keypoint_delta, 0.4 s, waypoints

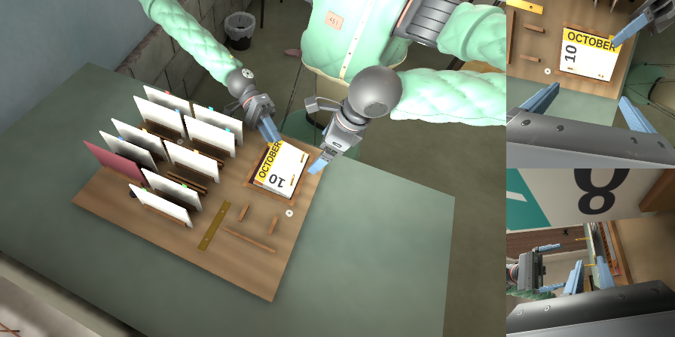R 75 630 485, 45 19 -87, -21 97 10, 24. L 175 551 399, -22 97 10, 41 0 91, 110. Base. Camera 1530, 2 85 53, 100 -2 0

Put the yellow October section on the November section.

R499500505502486498496511500 L500500500500500500500500500 B500500500
